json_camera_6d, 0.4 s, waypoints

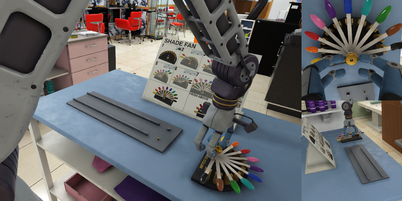R 177 142 576, -6 88 47, -70 30 -65, 31, tips 18 -24 131, 18 24 130, -18 22 130, -18 -23 130. Base. Camera 437, 6 -88 -48
{"arm": {"position": [0.177, 0.142, 0.576], "rotation": [0.711, 0.373, -0.596, -0.700, 0.299, -0.648], "gripper": 0.031, "thumb": [0.018, -0.024, 0.131], "index": [0.018, 0.024, 0.130], "middle": [-0.018, 0.022, 0.130], "ring": [-0.018, -0.023, 0.130]}, "base": [0.000, 0.000, 0.000]}

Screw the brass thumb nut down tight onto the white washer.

{"arm": {"position": [0.173, 0.148, 0.563], "rotation": [0.988, -0.015, 0.156, 0.144, 0.479, -0.866], "gripper": 0.031, "thumb": [0.018, -0.024, 0.131], "index": [0.018, 0.024, 0.130], "middle": [-0.018, 0.023, 0.130], "ring": [-0.018, -0.022, 0.130]}, "base": [0.000, 0.000, 0.000]}
